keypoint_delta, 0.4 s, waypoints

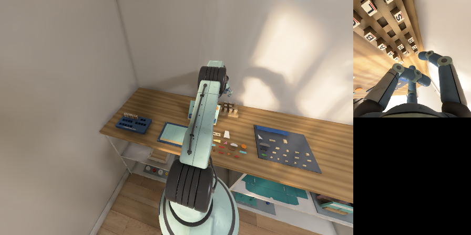R 371 587 811, 48 87 15, 81 -50 30, 35, tips 0 29 102, 21 12 146, -21 12 147. Base. Head -73 46. Camera 728, 0 72 70, 100 0 0

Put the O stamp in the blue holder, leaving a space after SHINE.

R547539512517494511524479491t500500499i500500500m500500500 E500500
